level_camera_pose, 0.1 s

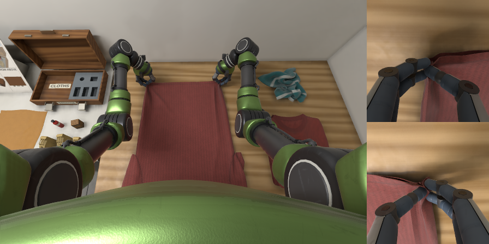R 207 768 547, 2 100 0, 100 -2 7, 0, tips 0 -10 145, 12 3 147, -12 4 146. L -201 768 538, -3 100 1, 100 3 -7, 0, tips 0 3 140, 12 -5 144, -12 -7 144. Base. Head 0 68. Camera 806, 0 93 37, 100 0 0
R552692387502600500600498507000t500500500i500500500m500500500 L450692385497600501600503493000t500500500i500500500m500500500 B500500500 E500500

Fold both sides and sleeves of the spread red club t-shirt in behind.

R552692391502600500600498507000t500528483i500477487m500478487 L450692389497600501600503493000t500484491i500515492m500517492 E500499
